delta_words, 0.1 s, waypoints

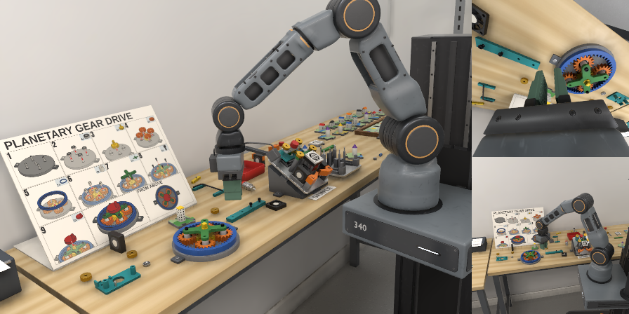R -32 390 985, 0 100 0, -7 0 -100, 16. Base. Camera 482, -2 29 96, 100 7 0

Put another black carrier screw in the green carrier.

R right 20 away 60 ccw 16 B500500500
